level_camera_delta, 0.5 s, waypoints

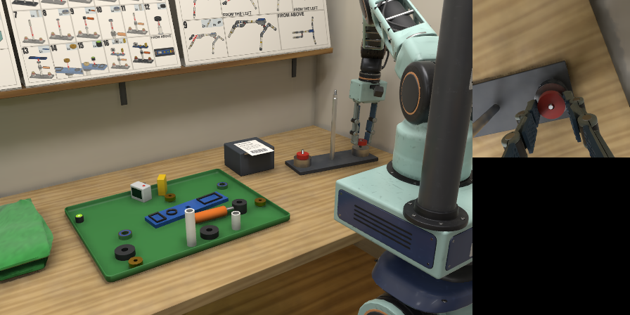R 388 495 1422, -6 100 -1, 93 6 36, 37. Base. Camera 568, -1 36 93, 100 2 0

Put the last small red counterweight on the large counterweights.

R499511499502500494490 B500500500
